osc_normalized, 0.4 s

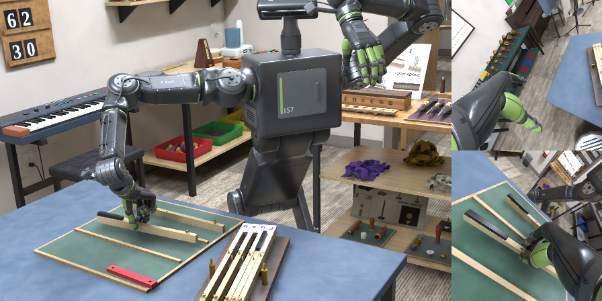R 181 -556 848, 1 0 -100, -69 72 0, 8, tips 15 34 125, 21 56 126, 4 56 125, -10 40 66, -22 39 60. L 427 -4 1251, 0 0 -100, -100 0 0, 96, tips 15 12 123, 21 -106 124, 4 -106 125, -13 -107 122, -28 -104 102. Base. Camera 1712 -742 1556, -91 27 -32, 30 95 -5

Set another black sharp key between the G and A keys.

[-0.005, 0.006, 0.312, 0.000, 0.000, 0.000, 1.00, 0.000, 0.000, 0.000, 0.000, 0.000, 0.000, 0.000, 0.000, 0.000, 0.000, 0.000, 0.000, 0.000, 0.000, 0.000, 0.000, 0.000, 0.000, 0.000, 0.000, 0.000, -1.00, 0.000, 0.000, 0.000, 0.000, 0.000, 0.000, 0.000, 0.000, 0.000, 0.000, 0.000, 0.000, 0.000, 0.000, 0.000, 0.000, 0.000, 0.000]
